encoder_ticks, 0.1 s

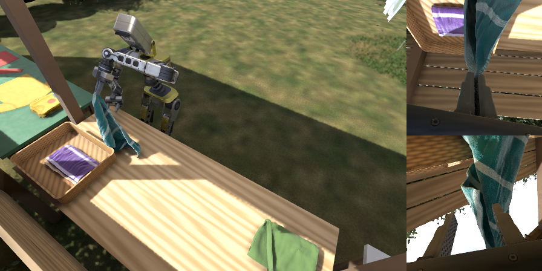R joints 6 37 -46 135 -22 -32 49, 401 -28 972, 81 59 -5, -59 81 0, 51. L joints 130 30 -94 97 91 -83 57, 503 85 1238, 64 -6 -76, 16 99 6, 3. Torso joints 404. Base. Camera 977 999 1936, -58 -31 -75, -53 85 6
2112,2468,1523,3580,1801,1684,2607,51,3524,2389,982,3148,3079,1101,2701,3,404,0,0,2048

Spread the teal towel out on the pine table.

2091,2452,1530,3576,1772,1688,2609,51,3521,2372,984,3140,3076,1102,2712,4,404,0,0,2048
